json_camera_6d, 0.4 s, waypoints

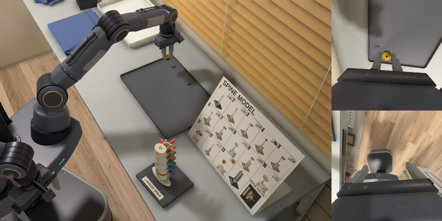R -355 262 1012, 0 65 76, -53 65 -55, 110. L 9 -260 1656, 1 65 76, -82 44 -36, 27. Base. Camera 1981, -1 -65 -76
{"right": {"position": [-0.355, 0.262, 1.012], "rotation": [0.847, 0.403, -0.347, -0.532, 0.645, -0.549], "gripper": 0.110}, "left": {"position": [0.009, -0.260, 1.656], "rotation": [0.567, 0.625, -0.536, -0.824, 0.437, -0.361], "gripper": 0.027}, "base": [0.000, 0.000, 0.000]}

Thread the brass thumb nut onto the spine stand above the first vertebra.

{"right": {"position": [-0.355, 0.262, 1.012], "rotation": [0.847, 0.403, -0.347, -0.532, 0.647, -0.547], "gripper": 0.110}, "left": {"position": [0.003, -0.215, 1.566], "rotation": [0.611, 0.597, -0.520, -0.791, 0.470, -0.391], "gripper": 0.001}, "base": [0.000, 0.000, 0.000]}
